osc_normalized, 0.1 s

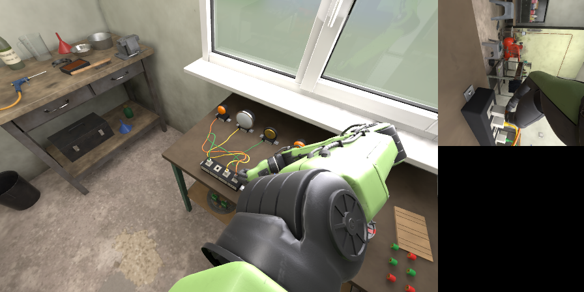R 268 -436 81, 84 3 -54, 0 100 7, 0, tips 13 38 124, 18 54 126, 6 44 66, -10 40 58. Base. Head -54 50. Camera 93 -59 748, 38 -53 -76, -81 -58 0

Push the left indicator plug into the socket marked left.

[-0.001, -0.001, -0.011, -0.008, 0.003, -0.009, 1.00, 0.000, 0.000, 0.000, 0.000, 0.000, 0.000, 0.000, 0.000, -0.009, 0.000, 0.000, 0.000, 0.000, 0.000, 0.000, 0.000, 0.000]
